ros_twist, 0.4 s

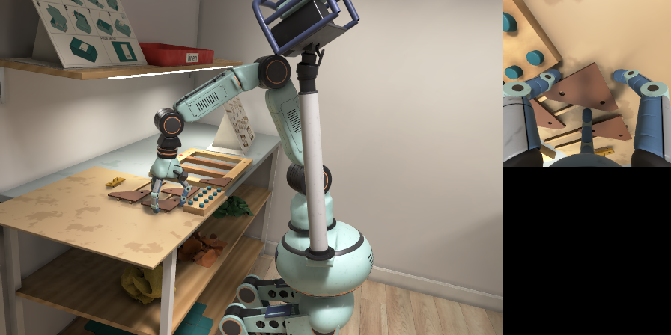R 372 263 27, 0 0 -100, 87 50 0, 88, tips 0 -52 146, 45 26 146, -45 26 147. Base. Camera -142 1296 534, 23 -92 -31, -95 -27 12

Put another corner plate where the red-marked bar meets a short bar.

twist: {linear: {x: 0.001, y: -0.001, z: -0.006}, angular: {x: 0.00, y: 0.00, z: 0.00}}
gripper: {position: 0.080}
thumb: {thumb_x: 0.000, thumb_y: 0.015, thumb_z: 0.000}
index: {index_x: -0.013, index_y: -0.009, index_z: 0.000}
middle: {middle_x: 0.014, middle_y: -0.008, middle_z: 0.000}
cmd_vel: {linear: {x: 0.000, y: 0.000}, angular: {z: 0.000}}
